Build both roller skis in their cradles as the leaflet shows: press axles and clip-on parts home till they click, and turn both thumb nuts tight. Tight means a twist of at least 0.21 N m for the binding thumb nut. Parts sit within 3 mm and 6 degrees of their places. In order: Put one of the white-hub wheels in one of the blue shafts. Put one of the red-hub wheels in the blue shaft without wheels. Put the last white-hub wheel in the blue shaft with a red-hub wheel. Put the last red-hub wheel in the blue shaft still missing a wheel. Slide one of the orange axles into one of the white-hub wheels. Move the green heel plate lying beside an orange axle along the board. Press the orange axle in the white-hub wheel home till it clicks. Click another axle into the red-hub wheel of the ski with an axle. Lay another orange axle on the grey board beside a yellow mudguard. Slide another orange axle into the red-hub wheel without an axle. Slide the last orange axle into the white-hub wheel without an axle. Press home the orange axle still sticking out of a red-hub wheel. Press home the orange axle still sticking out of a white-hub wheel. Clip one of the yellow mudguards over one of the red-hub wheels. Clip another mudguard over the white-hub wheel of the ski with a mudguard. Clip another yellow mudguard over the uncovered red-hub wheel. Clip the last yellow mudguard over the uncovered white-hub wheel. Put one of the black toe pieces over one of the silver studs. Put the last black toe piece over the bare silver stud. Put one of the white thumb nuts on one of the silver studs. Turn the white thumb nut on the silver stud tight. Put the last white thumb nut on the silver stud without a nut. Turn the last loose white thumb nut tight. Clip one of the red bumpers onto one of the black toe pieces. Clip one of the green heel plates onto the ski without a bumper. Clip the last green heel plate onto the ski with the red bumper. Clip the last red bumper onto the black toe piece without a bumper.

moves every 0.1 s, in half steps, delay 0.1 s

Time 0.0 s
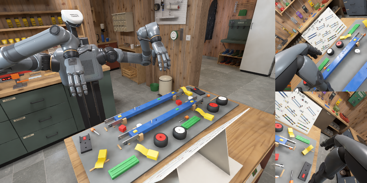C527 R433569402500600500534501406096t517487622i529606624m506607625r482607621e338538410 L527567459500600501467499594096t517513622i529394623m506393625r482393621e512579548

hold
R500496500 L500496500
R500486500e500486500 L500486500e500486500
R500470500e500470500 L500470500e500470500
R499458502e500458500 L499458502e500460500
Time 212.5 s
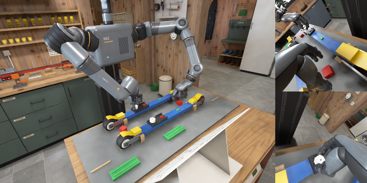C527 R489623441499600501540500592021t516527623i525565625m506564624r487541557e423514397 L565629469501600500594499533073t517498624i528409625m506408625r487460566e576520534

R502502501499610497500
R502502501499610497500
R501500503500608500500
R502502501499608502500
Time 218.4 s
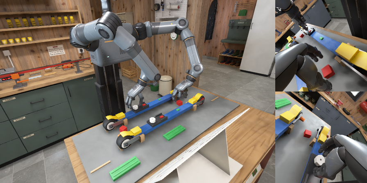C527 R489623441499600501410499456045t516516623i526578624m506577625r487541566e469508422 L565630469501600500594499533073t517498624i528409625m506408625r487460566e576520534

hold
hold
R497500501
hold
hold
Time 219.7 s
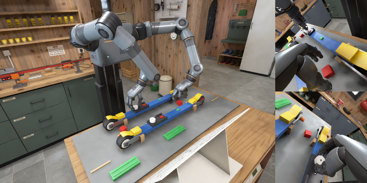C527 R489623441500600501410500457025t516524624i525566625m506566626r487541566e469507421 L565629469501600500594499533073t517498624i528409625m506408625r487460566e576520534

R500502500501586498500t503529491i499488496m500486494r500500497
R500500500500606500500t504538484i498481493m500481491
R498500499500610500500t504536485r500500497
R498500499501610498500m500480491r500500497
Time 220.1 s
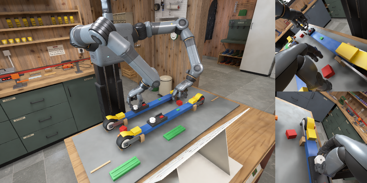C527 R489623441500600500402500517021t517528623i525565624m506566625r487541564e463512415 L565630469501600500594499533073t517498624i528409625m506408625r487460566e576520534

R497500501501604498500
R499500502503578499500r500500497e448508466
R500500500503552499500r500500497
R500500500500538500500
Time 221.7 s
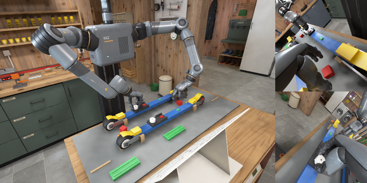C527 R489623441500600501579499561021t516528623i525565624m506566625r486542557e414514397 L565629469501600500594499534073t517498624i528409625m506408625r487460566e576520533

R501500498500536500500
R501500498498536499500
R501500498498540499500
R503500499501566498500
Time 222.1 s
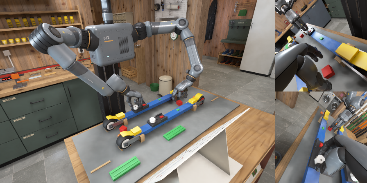C527 R489623441500600500593500537021t516528623i525565624m506566625r486542557e413514397 L565629469501600500594499534073t517498624i528409625m506408625r487460566e576520533

R503500499501594498500
R503500499500606500500
R501502498500606500500e530566499
R501500498498592499500
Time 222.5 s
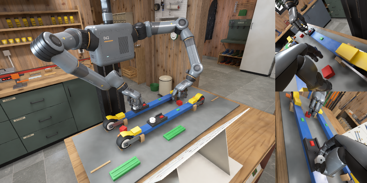C527 R489623441500600501596500470021t516528623i525565624m506566625r486542557e412521396 L565629469501600500594499533073t517498624i528409625m506408625r487460566e576520533

R501500498497576501500
R499502497499568502500e542552507
R499500497498566499500
R499500497498566499500
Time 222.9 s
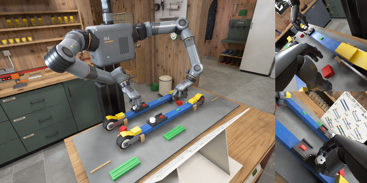C527 R489623441500600501565501424021t513527623i525564624m506566625r486542557e419534397 L565629469501600500594499534073t517498624i528409625m506408625r487460566e576520534

R499500497500566500500t509536485m500479491e533556518
R499500497500566500500
R497500498499562502500
R497500498499540502500t513536485i499485495m500478490
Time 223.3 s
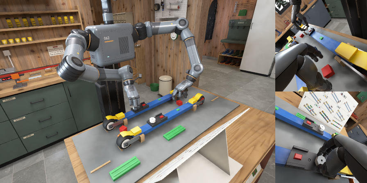C527 R490623441500600501522501403021t511528623i525563624m506567625r486542557e426545400 L566630469501600500594499534073t517498624i528409625m506408625r487460566e576520534

hold
hold
R497498498t511528490i499488496m500483493 L496510500t500497500i500504500m500503500
R497496498t503510498i500496499m500494498 L495524502501500498500t500491500i499509500m500508500
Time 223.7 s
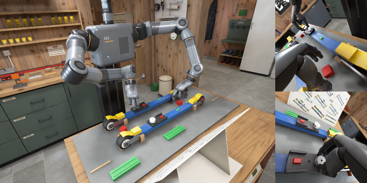C527 R489623441500600500511500401021t511527623i525563624m506567625r486542557e428550402 L566630469501600500594499534073t517498624i528409625m506408625r487460566e576520534

R497488498t499500500i500500499m500501500e502490497 L495530502t500488500i499513500m500512500
R497478498t499499500i500501500e500486496 L495526502t500488500i499513500m500512500
R496466495t500499500i500502500m500502500e495482493 L497518501498500499500t500489500i499512500m500512500
R495460488499498497500t500499499i500501500m500503500e488472489 L499510502t500490500i499512500m500512500
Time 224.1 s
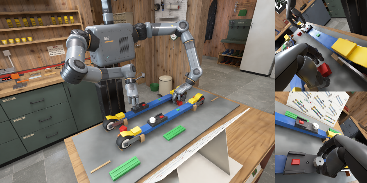C527 R489620441499600500510501401025t510525623i525565624m506568625r486542557e428549402 L565636469501600501594499533048t517486624i526423625m506421625r487460566e576523532

R496468461500494500500t502494500i501507500m500506500r500499503e467460482 Lt500491500i499512500m500512500
R496478429500488500500t504490500i501513500m500510499r500498506e441448479 Lt500491500i499510500m500512500
R490486398500484500500t505486501i502517501m500514500r500498507e415436480 Lt500490500i500505500m500505500
R486486380500480500500t504484501i502519501m500517500r500499506e406430489 L499498497t500496499i500503499m500502499
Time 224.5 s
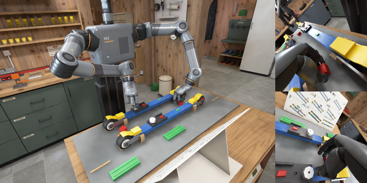C527 R488614430500600500516500401040t513519623i526574624m506575625r487541561e421541398 L565637470501600500594499533027t517477624i525434625m506434625r487460566e576524532

R486486373500478500500t502483501i502519501m500518500r500500504e401430498 L498492499t502481495i499510497m500509496r500500498
R487490371500478500500t501486500i501513500e415440505 L498482499t503468488i499517494m500516493r500500497
R487494371500480500500e425452511 L498470499t504464485i498519493m500518492
R487496371501480498500r500500501e437462515 L493462492500498500500t504463484i498522492m500520491r500500497
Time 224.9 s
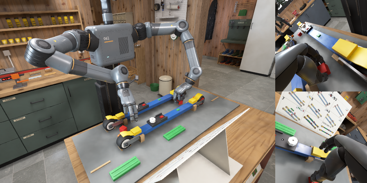C527 R485612403499600500532501405078t516500624i528595625m506595625r487540566e401526398 L565634469502600500594499534023t517475623i525435625m506434624r487459564e576523532

R488500370499480497500t501499500e454470513 L477458467500496500500t505464485r500500497
R487506371498480499500 L459460443500492500500
R487510371500480500500 L440458419502490501500r500500497
R487514371501480498500 L432456403500488500500
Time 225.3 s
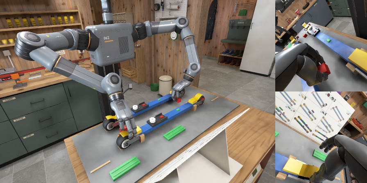C527 R482613375499600501546501411082t517498624i528596625m506596625r487540567e391520400 L558625461502600500593498538022t516474623i525436625m506435624r487459561e576518531

R489520384499482497500 L426460398500486500500
R491526406498484499500 L425466399499486502500m500519492r500499497
R494540440498490499500e523518492 L425470399499486502500
R499552470500496500500 L427476400498486499500
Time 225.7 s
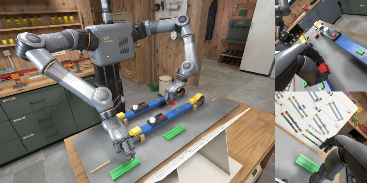C527 R479618352500600501557500418081t517498624i528596625m506596625r487540567e392521400 L542617439501600500588499547022t516474623i525436625m506435625r487459558e574515518

R500556491 L431484405498488499500
R501554498 L437490412497488501500t505465486i498520493m500518492r500499499
R500542500 L453498435499490502500
R499524502498500499500 L471504461t504466487i498519493
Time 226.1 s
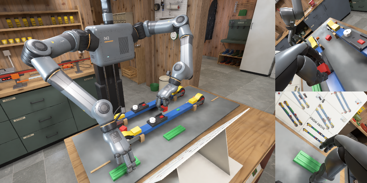C527 R479629350500600501558501418081t517498624i528596625m506596625r487540567e396527399 L528614420501600500584499554022t517475623i525436625m506435625r487458557e569515501

R501510503 L488510484498498499500t504467487m500517492
L497514498
L501510503t504468488
Li499518493m500516493
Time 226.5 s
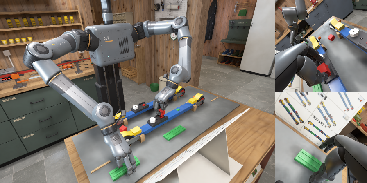C527 R479631350500600500558500418081t517498624i528596625m506596625r487540567e397530399 L525617416502600500583498556023t517475623i525436625m506435625r486458556e566517496

hold
L500500500
R498502499t500502500i500498500m500497500
R497512501t500507500i499493500m500492500 L501506498501496503500
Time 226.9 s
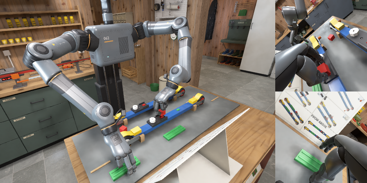C527 R479631350500600500558500418081t517498624i528596625m506596625r487540567e397530399 L525617416502600500583499556023t517475623i525436625m506435625r486458556e566518496

R496522503t500511500i499489500m500488500 L500514496503494504500t505466487i498519493m500517492
R497528501t500510500i499490500m500489500 L499518497503494502500
R498530499t500504500i500497500m500495500 L501514498
R500524500t500503500i500496500m500497500 L500512500
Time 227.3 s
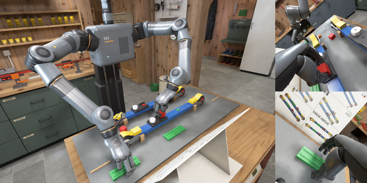C527 R478636350500600500557500418060t517508624i527585625m506584625r487540567e397533399 L525620416500600502581499559023t517476623i525436625m506435625r486458556e566520495

R499514502t500502500 L500512500
R500506500500500500500t500503500 L499516502
Ri500499500m500498500 L500518500
Rt500512499i500495500m500494499r500500498 L500524500
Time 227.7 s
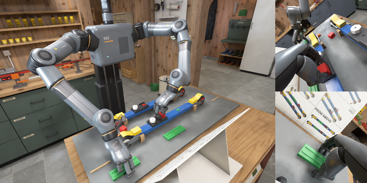C527 R478639351500600500558500418055t517510624i527582625m506582625r487540567e398536399 L525622416500600501581499559023t517476623i525436625m506436624r486458556e566522495

Rt500501500i500499500m500499500r500499500 L502530501t504464486i498520493
Ri500501500m500502500r500500501 L502532501t504462485m500518492
Rr500500501 L502528501
Rm500502500 L502514501
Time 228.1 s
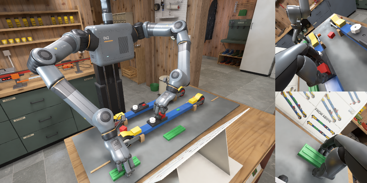C527 R478639351500600500558500418051t517513624i527581625m506581625r487540567e398536399 L525622416500600501581499559023t517477623i525437624m506436624r486458556e565523494

L502504501
L502502501i498520492
L502502501
hold
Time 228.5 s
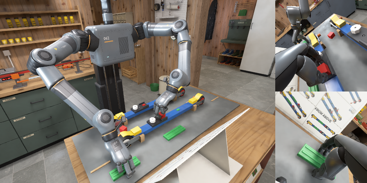C527 R478639350500600501558501418054t517512624i527582625m506582625r487540567e398536399 L525622416500600502581499559023t517476623i525437625m506436624r486458556e565522495

hold
hold
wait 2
R503500499
hold
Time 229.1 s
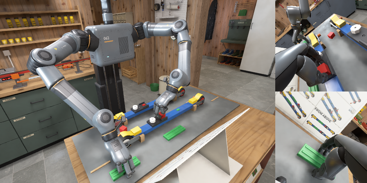C527 R478639350500600501558500418054t517512624i527582625m506582625r487540567e398536399 L525622416500600502581499559023t517476623i525437625m506436624r486458556e566522495

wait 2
R500502500t500506500i500495500m500494500 L502500501t502479495i499510497m500509497
R500504500499500502500t500511500i499489500m500489500 L502496501t501500500i500501500m500501500
R502504501t500512500i499488500m500488500 L502490501t500501500i500499500m500499500
Rt500511500i499488500m500489500 L502482501t500501500i500499500m500499500
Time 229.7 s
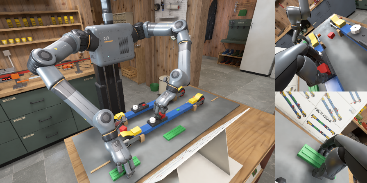C527 R479639350500600500557500418047t517514624i526578625m506577625r487540567e399536399 L525622416500600502581499559025t517477624i525436625m506435625r486458556e566522495

Rt500507500m500498500 L503470502t500501499i500498499m500498499
R499504502t501507499i500495499m500497499 L510464506500498500500t500502499i500498499m500498499
R499496502t502523494i499489497m500491496r500500497 L531468522500492500500t500506500i501490500m500491500r500501504
R499484502t504536487i499482494m500483493 L557476541500486500500t500506500i501489500m500489500r500502506
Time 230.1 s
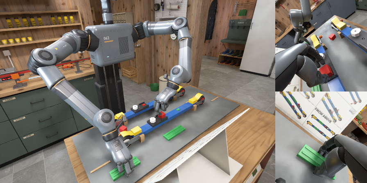C527 R479639350499600500557500418036t516518625i526571626m506571625r487540567e399536399 L526616417500600502580499559029t517479623i525434624m506433624r486458556e566517497

R500460500t504539485i498480493m500482492r500500497e492464498 L582480559500480500500r500502508
R501440503t505540485i498478493m500479492r500500497 L595480571500476500500t500501500
R503426504r500500497 L602482575500476500500r500500504
R502422508r500500497 L602486575502476501500r500500503
